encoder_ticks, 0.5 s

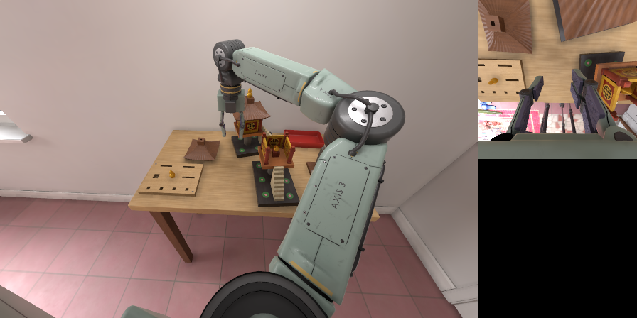R joints 22 115 -86 84 -66 97 48, 721 221 194, 0 0 -100, 30 -95 0, 50. Torso joints 612. Base. Camera 234 27 547, 69 24 -68, 33 -94 0
2293,3355,1074,3005,1302,3148,2589,50,612,0,0,2048

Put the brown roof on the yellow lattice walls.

2045,3290,971,2773,1242,3122,2607,50,612,0,0,2048
